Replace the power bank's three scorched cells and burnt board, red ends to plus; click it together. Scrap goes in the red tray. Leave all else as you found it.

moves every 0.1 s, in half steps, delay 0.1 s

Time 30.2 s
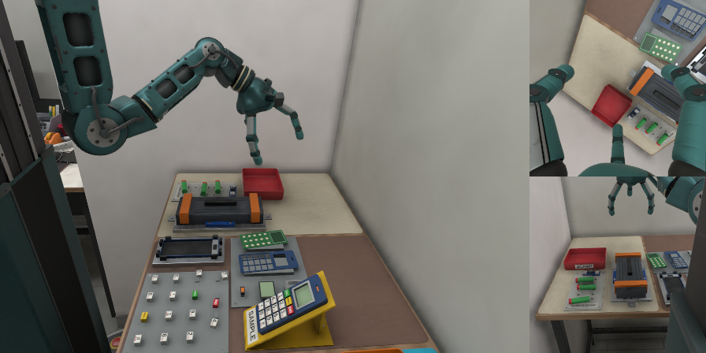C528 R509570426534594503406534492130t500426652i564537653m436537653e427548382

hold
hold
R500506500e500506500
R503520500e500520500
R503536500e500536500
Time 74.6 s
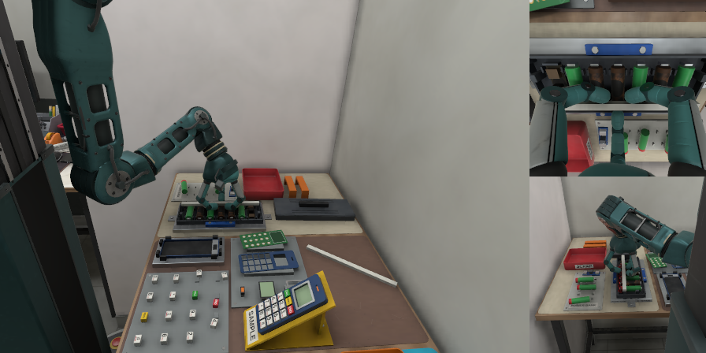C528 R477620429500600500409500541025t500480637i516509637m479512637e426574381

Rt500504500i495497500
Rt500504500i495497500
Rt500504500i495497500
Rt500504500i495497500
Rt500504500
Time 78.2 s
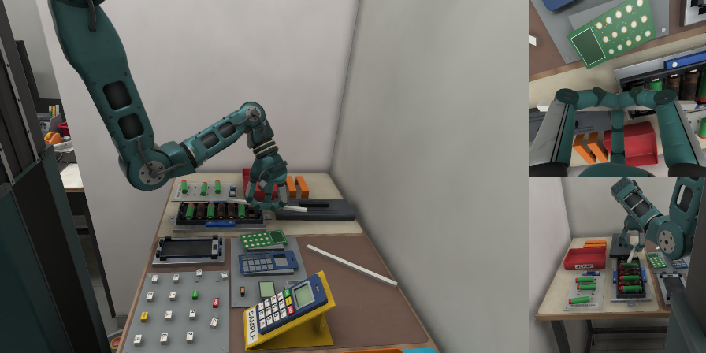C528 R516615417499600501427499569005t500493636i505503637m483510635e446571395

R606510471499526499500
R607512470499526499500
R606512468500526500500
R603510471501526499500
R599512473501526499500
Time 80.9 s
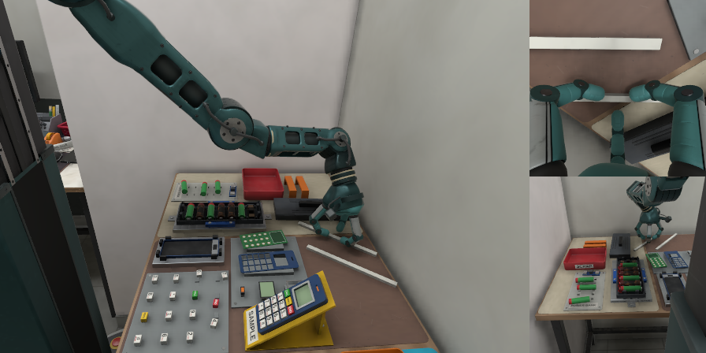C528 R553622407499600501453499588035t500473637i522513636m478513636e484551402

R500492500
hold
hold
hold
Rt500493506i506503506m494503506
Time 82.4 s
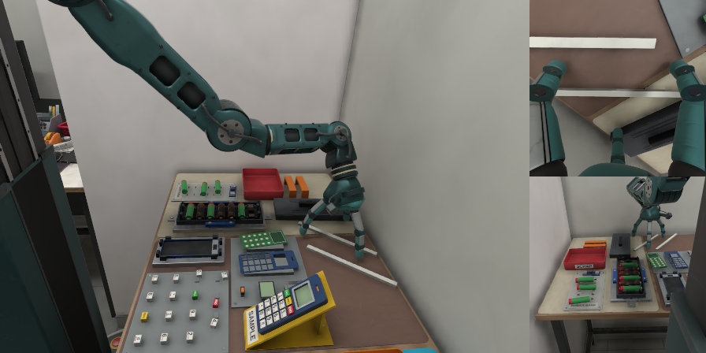C528 R553620407499600501453499588148t500417652i573542653m428542653e483551402

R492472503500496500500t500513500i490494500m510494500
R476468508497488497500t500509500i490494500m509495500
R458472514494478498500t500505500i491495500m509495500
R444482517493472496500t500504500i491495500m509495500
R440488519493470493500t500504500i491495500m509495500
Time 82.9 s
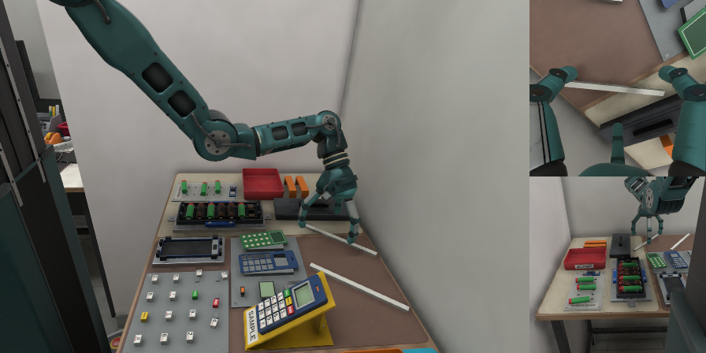C528 R546613409501600497441503581118t500432653i558534653m442534653e473559401

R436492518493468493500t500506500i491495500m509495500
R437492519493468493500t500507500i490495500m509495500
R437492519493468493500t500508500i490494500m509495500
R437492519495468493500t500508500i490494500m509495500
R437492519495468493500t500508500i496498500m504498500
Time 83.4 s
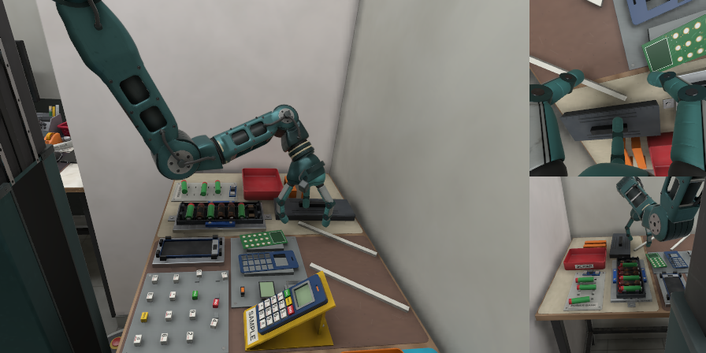C528 R529611414510599493421512560091t500442653i544526653m455526653e453569398

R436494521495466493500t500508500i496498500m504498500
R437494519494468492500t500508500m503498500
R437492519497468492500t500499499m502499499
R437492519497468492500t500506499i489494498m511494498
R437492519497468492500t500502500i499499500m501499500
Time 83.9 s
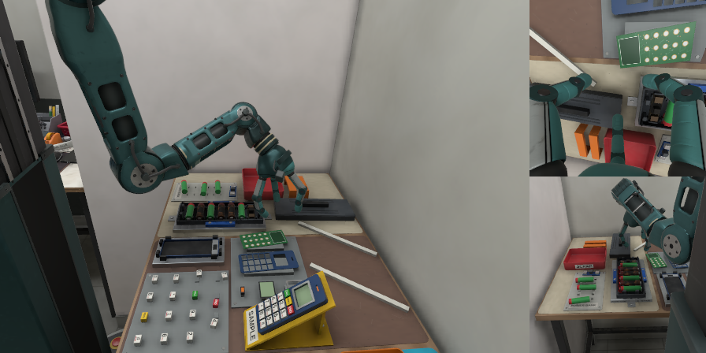C528 R513609419520598493408521534078t500449652i539523653m460523652e436573390

R437494519498468490500t500507500i494496499m506496500
R439492518500468492500t500501500i504503500m496502500
R439492518500468492500m497502500
R439494518500468492500
R440498516500468492500
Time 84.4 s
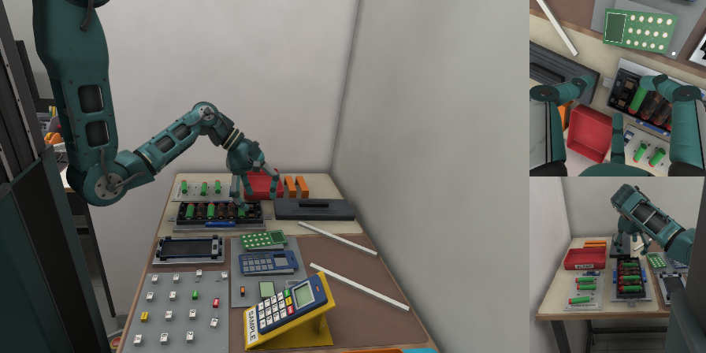C528 R497607424530595498405530505074t500454652i539522652m460523652e423573377

R446504516501472493500
R462522512502480494500
R479538508501488499500
R492538503500496500500
R499526501
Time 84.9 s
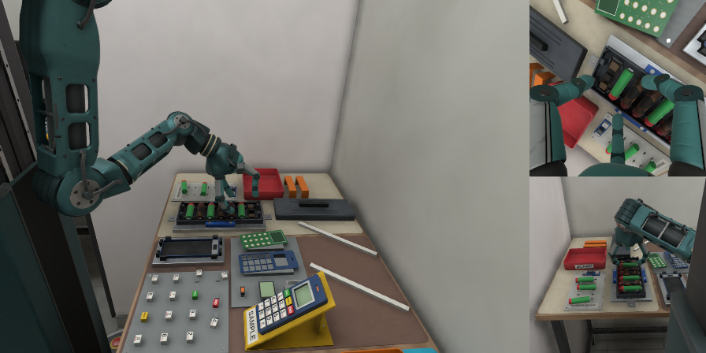C528 R488612427534594503407534490075t500454652i540523652m460523652e418572367

R500514500
R500504500
hold
hold
R500502500t500505500i496497500m505497500
R500504500t500511500i491495500m510494500
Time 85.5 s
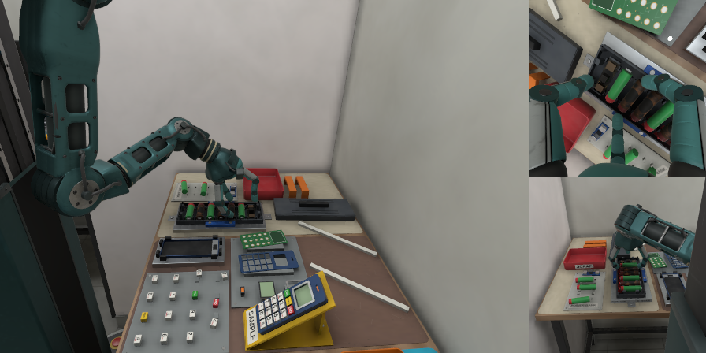C528 R488614427534594503406534491072t500456652i538522652m462522652e418572367

Rt500512500i490494500m510494500
Rt500512500i490494500m510494500
Rt500512500i501500500m501500500
Ri499499499m502499499
Rt500502498i491495497m509495497
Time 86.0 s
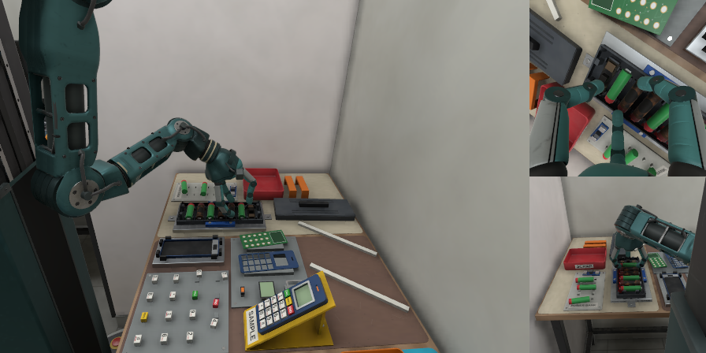C528 R488615427534594503406534491054t500473652i535520653m466519653e418572367

Rt500507496i480489494m520489493
Rt500515492i470483488m530483487
Rt500516493i468481486m532481485
Rt500510495
Rt500503499
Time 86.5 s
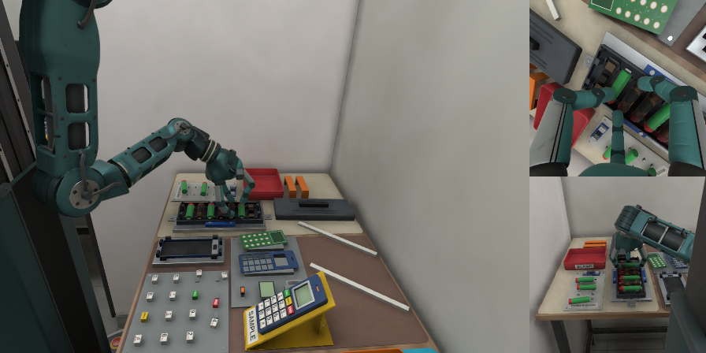C528 R488615427534594503406534491044t500488645i535520652m467519653e418572367

Rt500499501
Rt500499501
R500496500
R500492500
R501488501
R500488500
R500490500
hold
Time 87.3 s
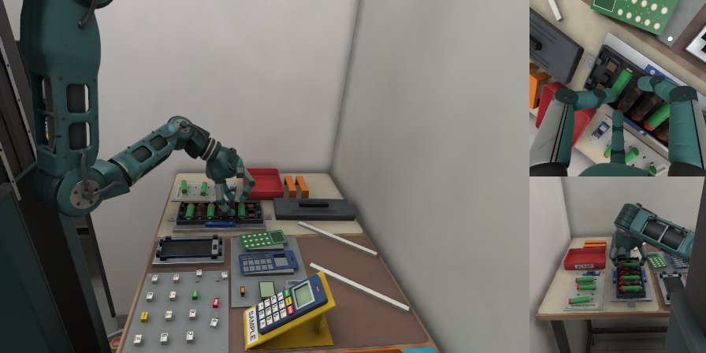C528 R488613427534594503406534491044t500488645i535520653m467519653e418572367

hold
hold
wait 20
R500498500
R500486500
R500472503
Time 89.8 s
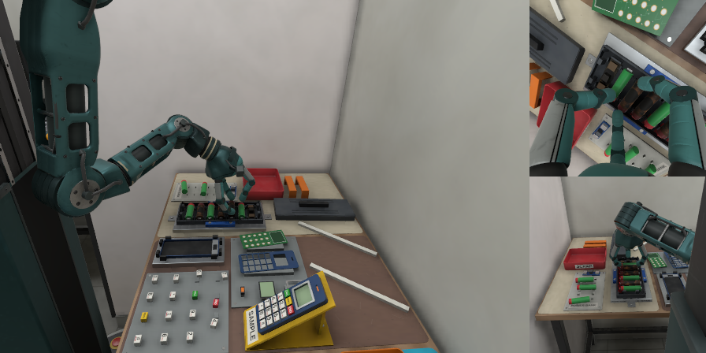C528 R488611427534594503406534491044t500488645i535520653m467519653e418572367

R504464517
R512464535
R521478561
R527496583
R532506596
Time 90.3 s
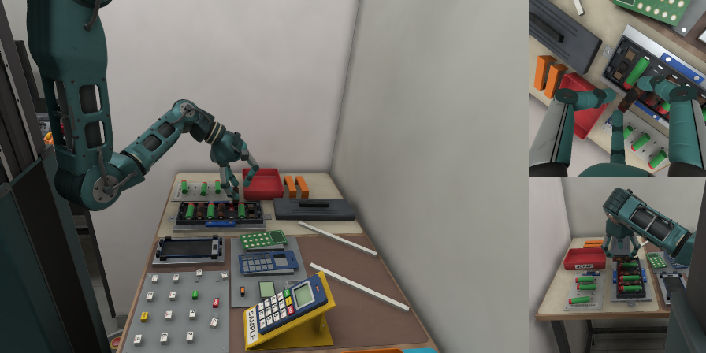C528 R492605439534594503406534491044t500488645i535520653m467519653e426574379

R534506600
R533506602
R531508595
R526520576501498499500
R517534556
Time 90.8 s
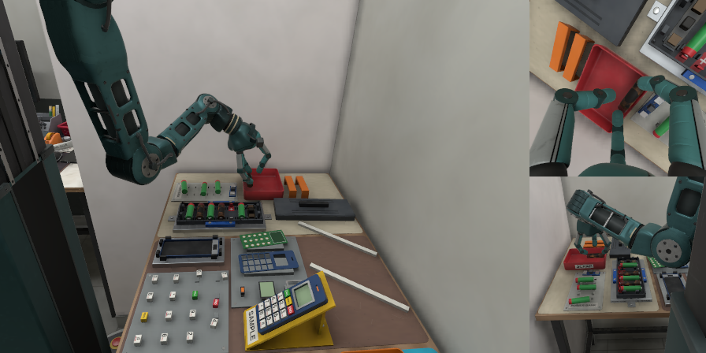C528 R501608463534594503407534490044t500488645i535520653m467519653e437572401

R509540529
R502538510
R499530499
R500520497
hold
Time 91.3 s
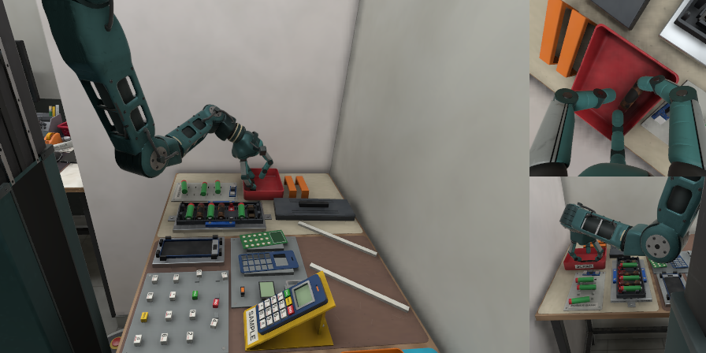C528 R502617467534594504407535490044t500488645i535520653m467519653e438571404

hold
R500500500
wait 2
Ri493496498m507496498
Ri508504500m489506500
Ri511506500
Rm489506500
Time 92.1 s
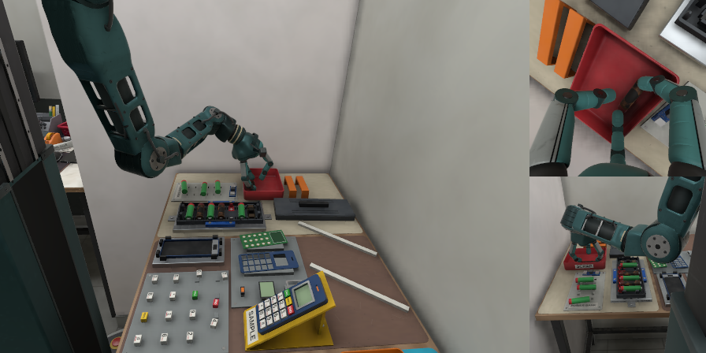C528 R502617467534594504407535490051t500488645i539522653m461522653e438571404

Ri504502500m497502500
Ri497498500m502499500
Ri495497500m504498500
Ri495497500m504498500
hold
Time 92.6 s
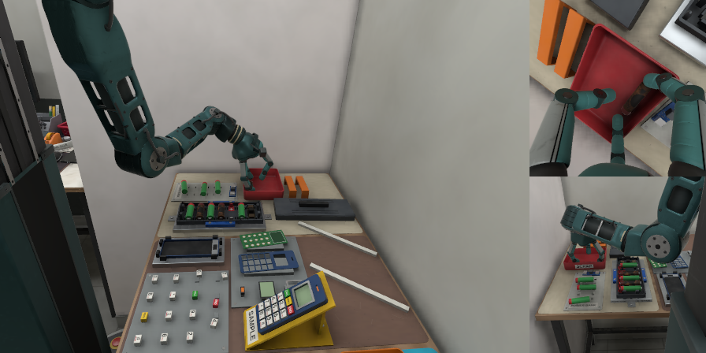C528 R502617467534594504407535490053t500488645i540523653m460523653e438571404

hold
hold
R500490500t500477507i494497500m506497500
R497478500t500468508i499500500m501500500
R484470499t500469506i502501500m498501500
R467470498500498500500
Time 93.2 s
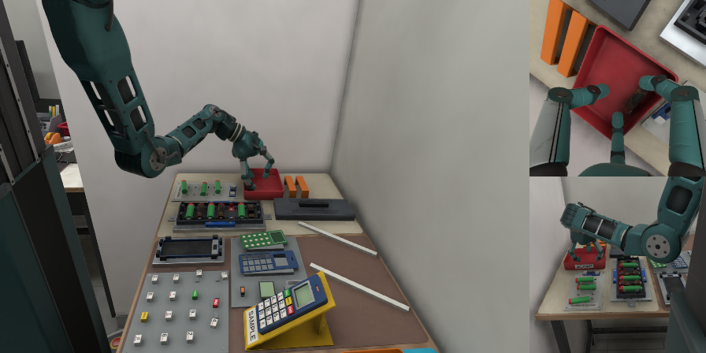C528 R501613467534594504407535490067t500460653i537521653m463521653e437571403

R443478495t500494500
R423488493500496500500
R412494491499494501500
R412498491
R427504494501496501500
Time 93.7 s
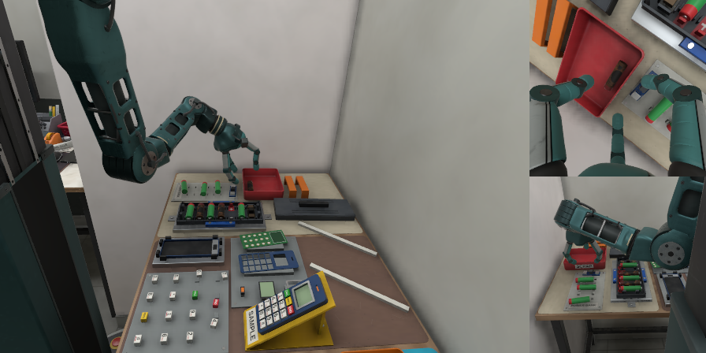C528 R484610466534594505407535487075t500454652i540523653m460523653e431573397

R447512496
R470518497
R489522498499500501500
R497514500
R500506500
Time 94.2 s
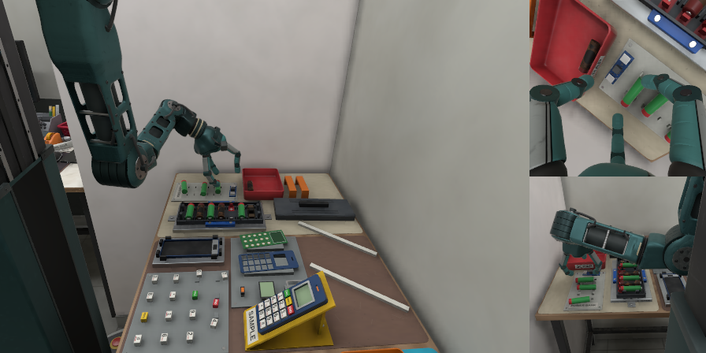C528 R474614465534594506407534486075t500454652i540523653m460523653e430573394

hold
hold
R500506500
R501510501500502500500
R501512501
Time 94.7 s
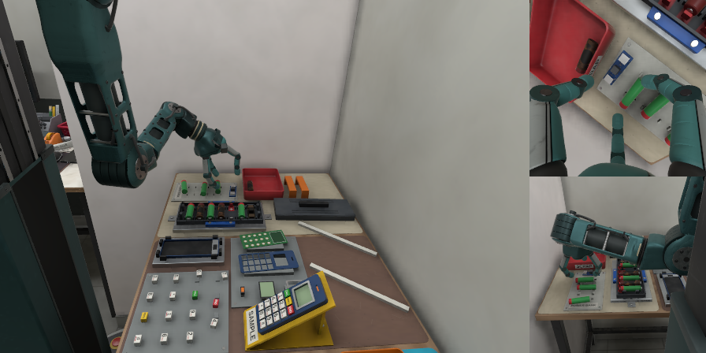C528 R474615465534594505407534486075t500454652i540523653m460523653e430573394

R500512500
hold
hold
hold
R500502500t500506500i495497500m505497500
R500504500t500511500i490494500m510494500
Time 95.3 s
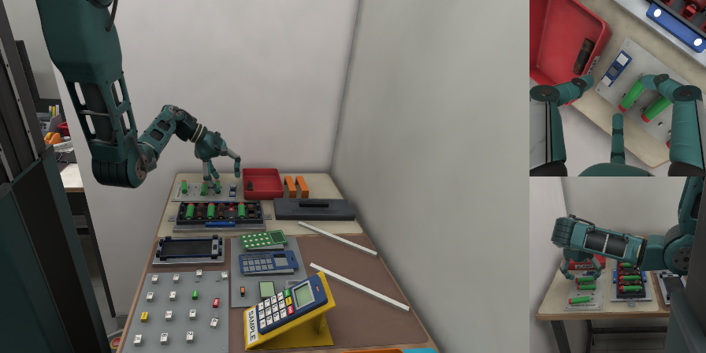C528 R474617465534594505407534487075t500454652i540523653m460523653e430573394

Rt500512500i489494500m511494500
Rt500512500i489494500m511494500
Rt500512500i499500499m501499499
Rt500501499i495497498m505497498
Rt500505497i485491494m515491494
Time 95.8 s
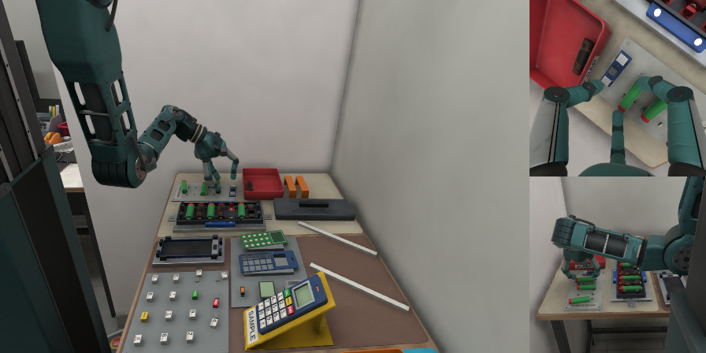C528 R474617465534594505407534487054t500472653i534520654m466520654e430573394

Rt500512494i474485490m526485490
Rt500519491i467481484m533481484
Rt500515493
Rt500507497m534481484
Rt500500501
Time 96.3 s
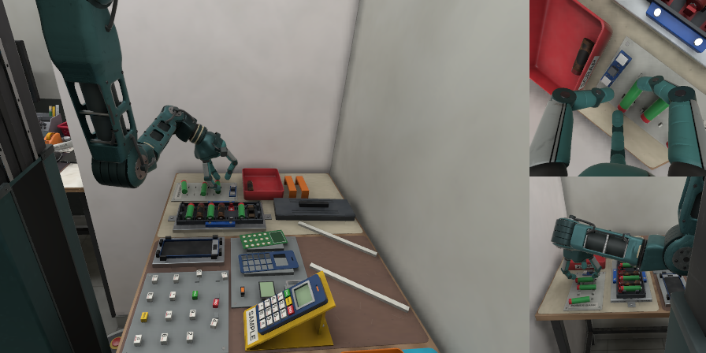C528 R474617465534594505407534486043t500489643i534520653m466520653e430573394

hold
hold
R501492499
R501480499
R505464491
R509452478t500500499
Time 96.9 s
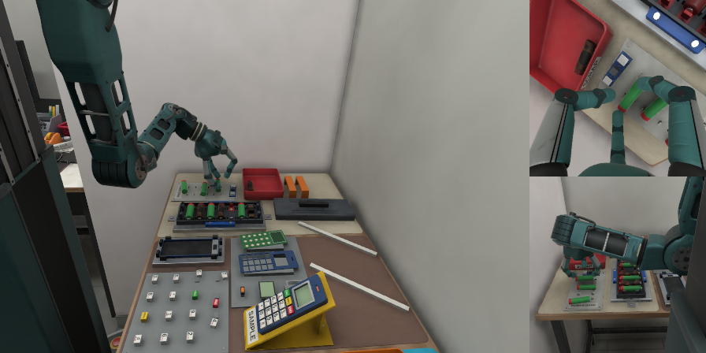C528 R474613464534594505407534486044t500488645i534520653m466520653e430573394

R518458449500502500500
R530470425
R537478407499504499500
R538480403499504499500
R537482402500504500500
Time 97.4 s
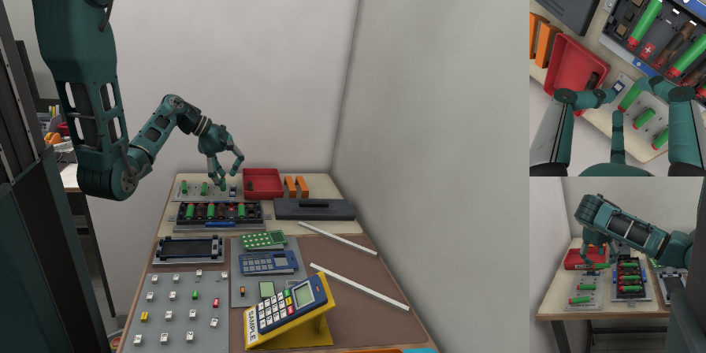C528 R482605445534594504407534488044t500488644i534520653m466520653e427574379

R536484406500504500500
R530498422
R521514444499502499500
R512524468
R505530488
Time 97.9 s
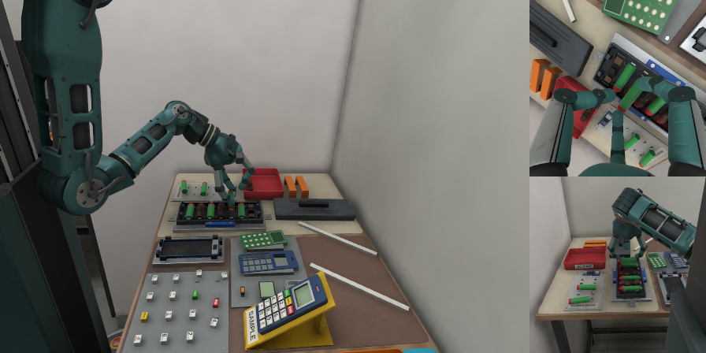C528 R488606427534594504406534490044t500488644i534520653m466520653e419572368

R501522499
hold
hold
hold
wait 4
R500508500501502499500
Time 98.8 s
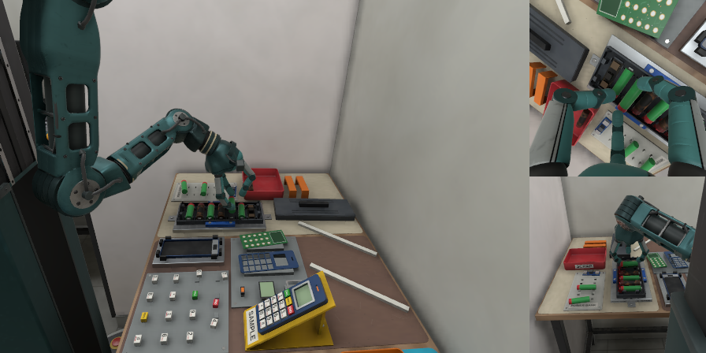C528 R488609427534594503407534490044t500488644i534520653m466520653e418572367

R500518500503502500500
R499522499
R499522499
R500520500
R500520500
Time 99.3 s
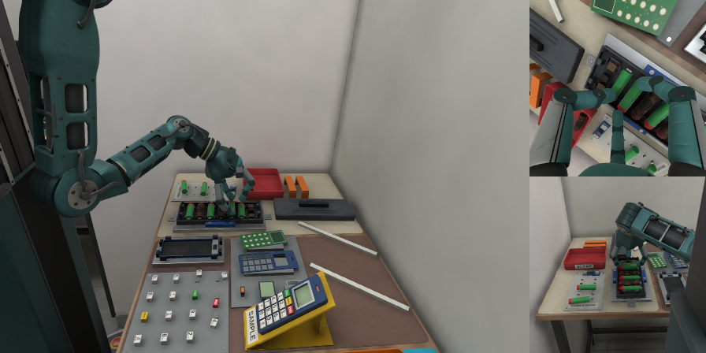C528 R488613427534594504407535492044t500488644i534520653m466520653e418571367

R500526500
R500528500
R500530500
R500534500
R501534499499502501500
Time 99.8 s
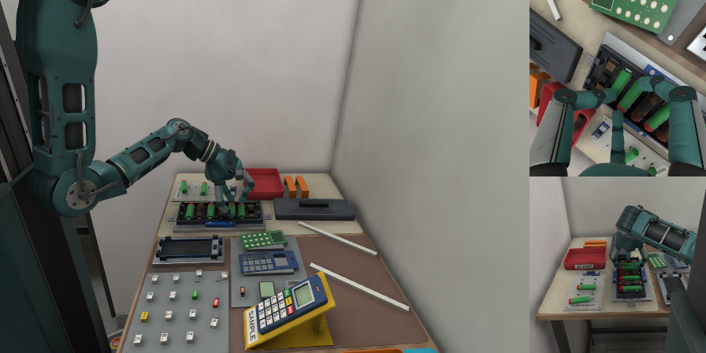C528 R488615427535594505407535492044t500488644i535520652m467519652e418571367

Ri466480485
Rm533481485
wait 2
R501514499t500500501m532481485
R501502499t500492504i475485491m524486491
R501498499t500477507i492495498m507496498
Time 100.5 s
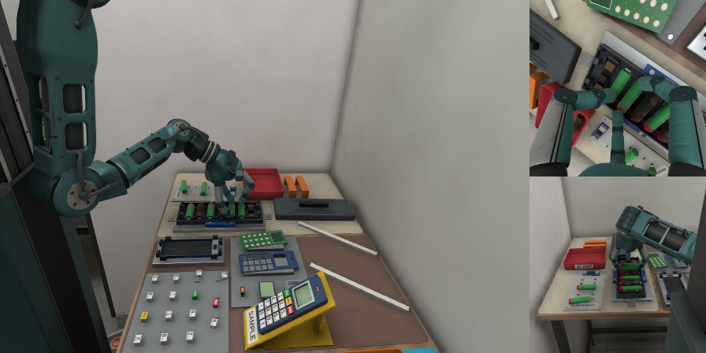C528 R488615427533594505406534492045t500486645i535520653m467519653e418572367

Rt500468507i504502500m494503500
Rt500473505i506504500m492504500
Rt500485502i507504500m491505500
Ri505503500
Ri502501500m498501500
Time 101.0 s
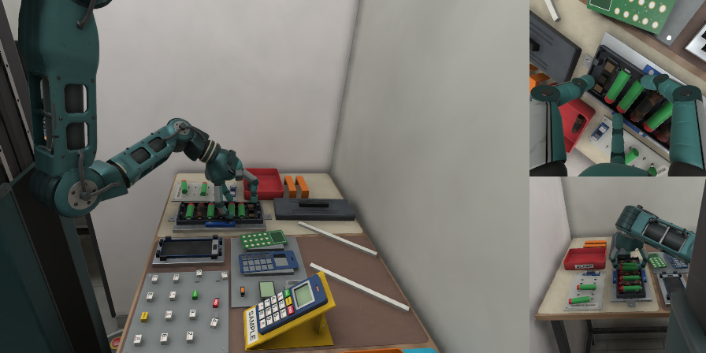C528 R488615427534594504406534492077t500454653i541523653m459524653e418572367

R500498500i499500500m501499500
R499488499
R494478498
R480476498500498500500
R464482498
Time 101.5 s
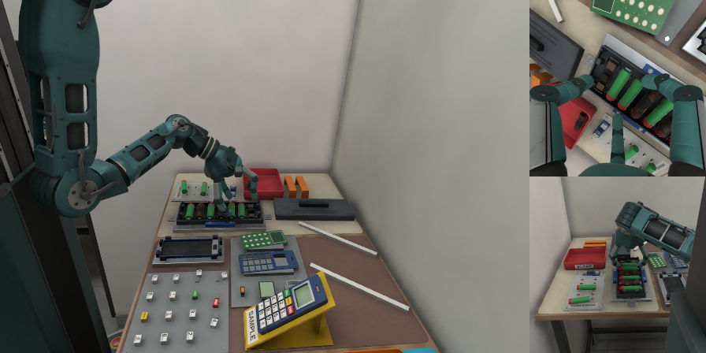C528 R486610427534594504406534491076t500453653i540523653m460523653e418571366

R467498498497498500500
R477516498
R490522499
R497520500
hold
